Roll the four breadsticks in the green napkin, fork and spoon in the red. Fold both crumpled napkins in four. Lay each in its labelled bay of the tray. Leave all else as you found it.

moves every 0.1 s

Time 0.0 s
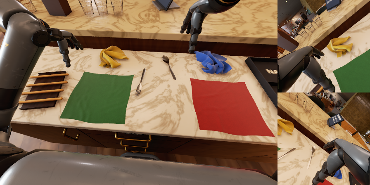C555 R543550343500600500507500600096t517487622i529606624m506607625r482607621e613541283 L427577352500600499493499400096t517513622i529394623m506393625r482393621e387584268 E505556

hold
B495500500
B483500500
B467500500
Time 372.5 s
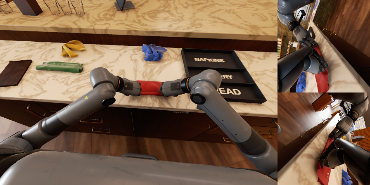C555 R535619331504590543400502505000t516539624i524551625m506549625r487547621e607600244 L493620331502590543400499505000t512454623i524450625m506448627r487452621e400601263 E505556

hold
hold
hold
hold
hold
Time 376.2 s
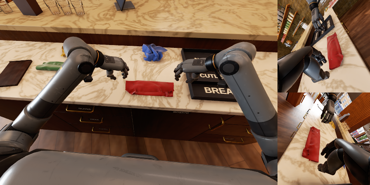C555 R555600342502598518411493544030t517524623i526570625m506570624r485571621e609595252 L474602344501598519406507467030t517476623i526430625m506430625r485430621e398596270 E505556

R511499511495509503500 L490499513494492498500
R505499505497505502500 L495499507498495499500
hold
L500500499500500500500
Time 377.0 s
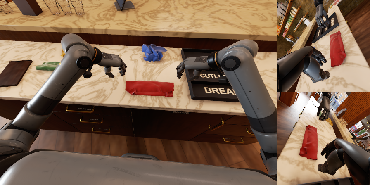C555 R556599344500599515414493550030t517524623i526570625m506570624r485571621e609595254 L472601347501599515408507461030t517476623i526430625m506430625r485430621e399596271 E505556

B524500500
B540500500
B548500500
B549500500
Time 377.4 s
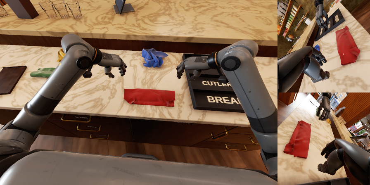C555 R556600343500599514414493550030t517524623i526570625m506570624r485571621e609595251 L472602346501599515408507461030t517476623i526430625m506430625r485430621e398596268 E505556

B542500500
B528500500
B512500499
R500497495
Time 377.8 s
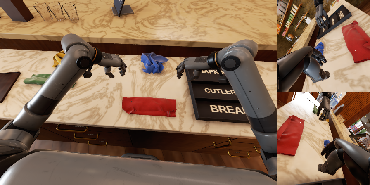C555 R556600343500599514414493550030t517524623i526570625m506570624r485571621e609595254 L472602346501599515408507461030t517476623i526430625m506430625r485430621e399596270 E505556

hold
hold
hold
hold
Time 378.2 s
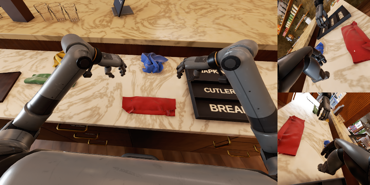C555 R557600344500599514414493550030t517524623i526570625m506570624r485571621e609595254 L472601347501599515408507461030t517476623i526430625m506430625r485430621e399596271 E505556

hold
hold
R500500502500503500500t500497500i500503500m500503500r500503500 L502500502500497500500t500504500i500497500m500496500r500497500
R500501507499506500500t500495500i500505500m500505500r500505500 L504501506499494500500t500505500i500495500m500495500r500495500
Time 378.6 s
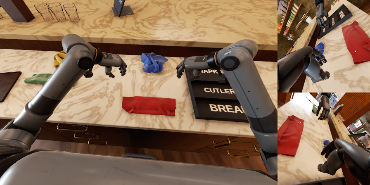C555 R557600345501599514415493553033t517522624i526572625m506571624r485572621e609595255 L473601348501599515409507458033t517478623i526429625m506428625r485428621e399596272 E505556

R500501512499509501500 L506502509499491499500
R500500514499512501500 L507502511498488499500
R499500516498514501500 L508502513498486499500m500499500
R499501517498515501500 L510502513498485499500
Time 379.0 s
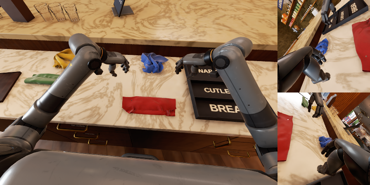C555 R556600351502599511427494568040t517519623i526575625m506575624r485575621e607595258 L476602352499599512419506442039t517481623i526425625m506425625r485425621e402597275 E505556

R499501518499515501500 L510502514499485499500
R500501518499515501500 L509502515499485499500
R500501517498515501500 L510502514498484499500
R499502517498516501500 L510502514498484498500
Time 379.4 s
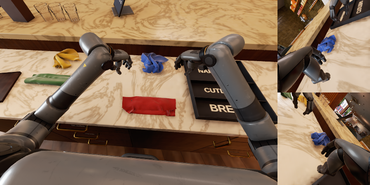C555 R556601358502600507444495583040t517519623i526575625m506575624r485575621e604595263 L480603359498600508435505424039t517481623i526425625m506425625r485425621e408598280 E505556

R499501518499516501500 L509502514498485499500
R500501518499515501500 L509502514498485499500
R500501517498515501500 L510503514498484499500
R500501517498516501500 L510503514499484499500
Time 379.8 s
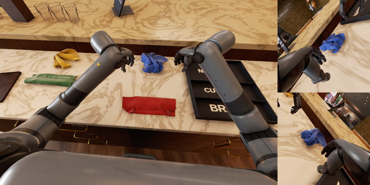C555 R556601366501600504465497594040t517519623i526575625m506575624r485575621e600595269 L484605365499600504454503411039t517481623i526425625m506425625r485425621e415599285 E505556

R499501518498516501500 L510502514499485499500
R499501518499515500500 L509502514498485499500
R499501516499514500500 L508502513498486499500
R500501515499513501500 L508502512499487499500
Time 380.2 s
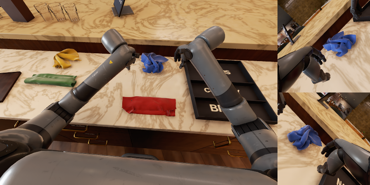C555 R556602373501600501487499599040t517519623i526575625m506575624r485575621e595594276 L488606371499600501475501403039t517481623i526425625m506425625r485425621e423599290 E505556

R500501511499510501500 L506501509499490499500
R500500508499507500500 L505501506499493500500
L502501503500496500500
hold
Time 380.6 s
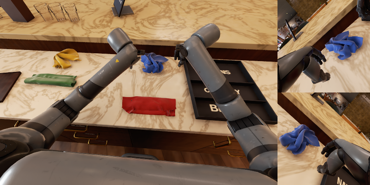C555 R556602376500600500496500600040t517519623i526575625m506575624r485575621e592594279 L490606373500600500484500401039t517481623i526425625m506425625r485425621e427598293 E505556

hold
hold
R500499499502498500500t500504500i500496500m500497500r500497500
R498498498503495499500t500506500i499494500m500495500r501494500
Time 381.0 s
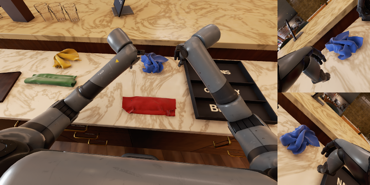C555 R556602376500600501494499600036t517520623i526573625m506573624r485574621e593594279 L490606373500600500484500401039t517481623i526425625m506425625r485425621e427598293 E505556

R496497495504492498500i499494500
R495497494506489497500t500504500i500495500m500495500r500495500
R495497493507488497500i500497499m500499500
R495497493507487497500t501509498i499493498m500497499
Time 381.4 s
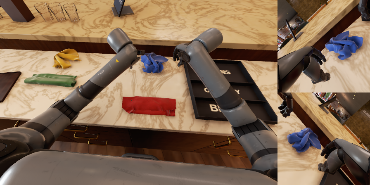C555 R554601374504600509480492598027t517525624i525568625m506569624r486568621e596595275 L490606373500600500484500401039t517481623i526425625m506425625r485425621e427598293 E505556

R494497494507486497500t500500499i500499500m500499500
R494498494508486497500t500505499i500497500m500498500
R494499494508486497500t499497501i500503501
R494499495507487498500t500501500i500499500
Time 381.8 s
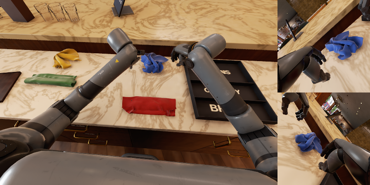C555 R551600372505597523457481588021t517529623i525565625m506567624r486568621e599596270 L490606373500600500484500401039t517481623i526425625m506425625r485425621e427598293 E505556

R494500495507487498500t500497501i500502500
R495500496507486497500
R495500496507486497500i500502500
R494500497508486497500
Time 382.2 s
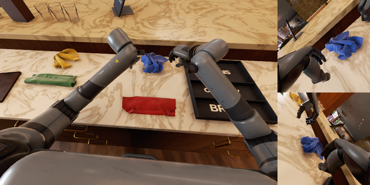C555 R548599371503594535439474575024t517527623i525567624m506567624r486568621e602595266 L490606373500600500484500401039t517481623i526425625m506425625r485425621e427598293 E505556

R494501497508486497500
R494501497507487497500
R495502498507487497500
R495504498507486497500
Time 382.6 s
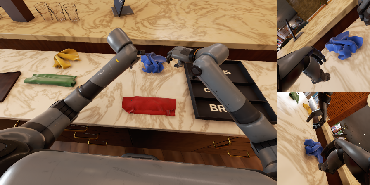C555 R546600370500589546424470558024t517526624i525567625m506567624r486568621e606594262 L490606373500600500484500401039t517481623i526425625m506425625r485425621e427598293 E505556

R494505498508486497500
R494505498508486497500
R494505498507486497500
R495506499507487497500
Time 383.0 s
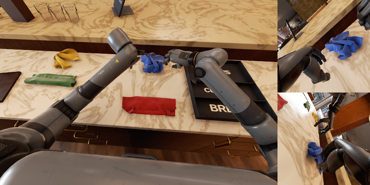C555 R543602369494584554414469539024t517526624i525567625m506567624r486568621e609592261 L490606373500600500484500401039t517481623i526425625m506425625r485425621e427598293 E505556

R494507499507487498500
R494508499507486497500
R494507499507487497500
R495506500506488498500
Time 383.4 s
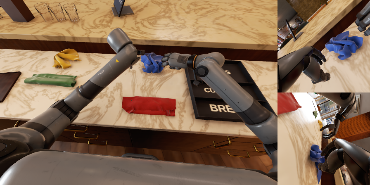C555 R540605369486577562406470516024t517526624i525567625m506567624r486568621e611589261 L490606373500600500484500401039t517481623i526425625m506425625r485425621e427598293 E505556

R496506499505491498500
R497504500503494499500
R499503500501496499500
hold
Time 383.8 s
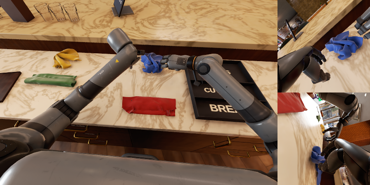C555 R539606370482575563404471506024t517526624i525567625m506567624r486568621e611588261 L490606373500600500484500401039t517481623i526425625m506425625r485425621e427598293 E505556

R500500499500500500500
hold
hold
R498501501t500503500i500498500m500498500r500496500
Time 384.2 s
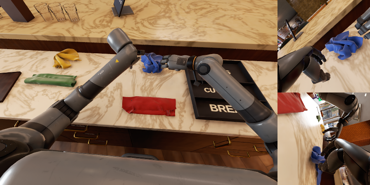C555 R539606369482575563405471507024t517527624i525567625m506567624r486568621e611588261 L490606373500600500484500401039t517481623i526425625m506425625r485425621e427598293 E505556

R496503501i500499500m500499500
R495506502t501511498i500495499m500498500
R495507503t500501500i500499500m500500501
R496508505t500508498i500495499m500498499
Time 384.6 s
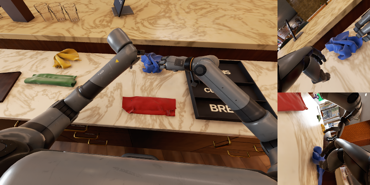C555 R537609371482575563405471507015t517533623i525564624m506565625r486564621e610589262 L490606373500600500484500401039t517481623i526425625m506425625r485425621e427598293 E505556

R496509506t499497501i500500501m500499500
R496510507t500502500i500499500m500498500
R497510507t500495501i500501500
R498509508i500501500
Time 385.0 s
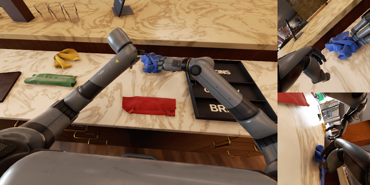C555 R536614374482575563405471507014t517532623i525563624m506563625r486564621e607591264 L490606373500600500484500401039t517481623i526425625m506425625r485425621e427598293 E505556

R499508508
R500506507m500501500
R500505505
R500502503
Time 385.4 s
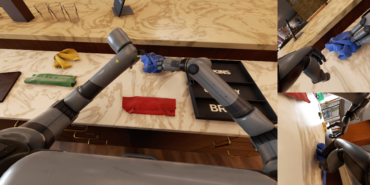C555 R536616376482575563405471507018t517530623i525564624m506564625r486564621e606592267 L490606373500600500484500401039t517481623i526425625m506425625r485425621e427598293 E505556

hold
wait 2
Rt500505500i500496500m500495500r501494500
hold
Ri500495500m500495500r501494500
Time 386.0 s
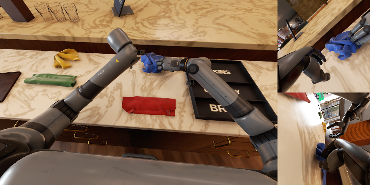C555 R536616377482575563405471507011t517533623i525561625m506560625r486560621e605592267 L490606373500600500484500401039t517481623i526425625m506425625r485425621e427598293 E505556

Rt500504500i500495500m500495500r501494499
Rt500504500i500495500m500495500r501494500
Rt500504500i500495500m500495500r500495500
Rt500504500i500495500m500495500
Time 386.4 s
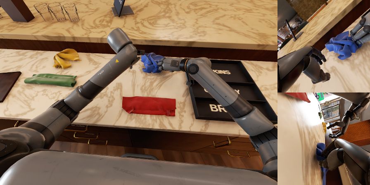C555 R536616377482575563405471507001t517538623i524555625m506555625r487553621e605592267 L490606373500600500484500401039t517481623i526425625m506425625r485425621e427598293 E505556

Rt500504500i500495500m500495500r500495500
Rt500505500i499494500m500494500
Rt500506500i499494499
Rt500508498m500497498
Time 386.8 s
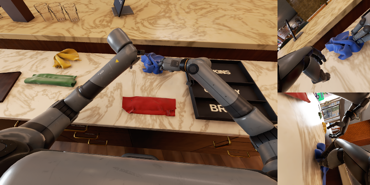C555 R536616377482575563405471507000t517537625i524553626m506551626r487549621e605592267 L490606373500600500484500401039t517481623i526425625m506425625r485425621e427598293 E505556

Rt502520493i499488495m500493496
Rt504531487i499482492m500489494
Rt504533485i498480491m500488494
hold
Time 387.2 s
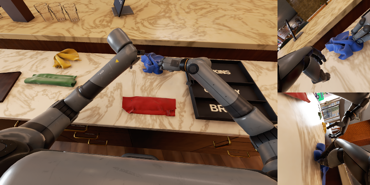C555 R536616377482575563405471507000t516540624i524551625m506551626r487548621e606592267 L490606373500600500484500401039t517481623i526425625m506425625r485425621e427598293 E505556

hold
R500500500
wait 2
R500498500 L500498500
R500493500e499495500 L500493500e501493500
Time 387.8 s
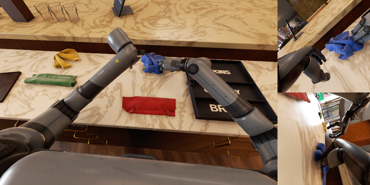C555 R536616377482575563405471507000t516540624i524550625m506551626r487548621e606592267 L490606373500600500484500401039t517481623i526425625m506425625r485425621e427598293 E505556

R500485500e498487499 L500486500e501485500
R500479499e499480500 L500479499e500479500
R501476500e501477500 L500475499e501477502
R500476501e501477501 L500474501e501477502
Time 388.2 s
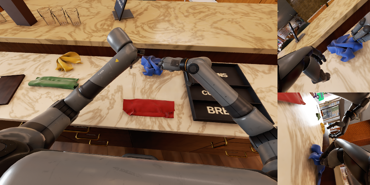C555 R536615377482575563405471507000t514540624i524548624m506551626r487548621e605592267 L490605373500600500484500401039t517481623i526425625m506425625r485425621e427598293 E505556

R501477501e500478501 L501477501e501478501
R500478500e500479500 L501478500e500478501
R500479499e500479500 L500479499e500479500
R499479499e500479500 L499479499e500479500
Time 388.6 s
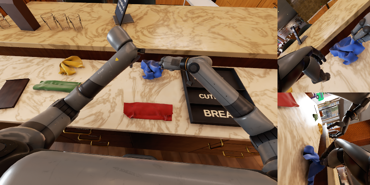C555 R536614377482575563405471507000t514540624i523547624m506551626r487548621e605592267 L490604373500600500484500401039t517481623i526425625m506425625r485425621e427598293 E505556

R500480500e500480500 L500480500e500480500
R500480500e500480500 L500481500e500480500
R500480500e500480500 L500481500e500480500
R500484500e499481499 L500483500e500481499
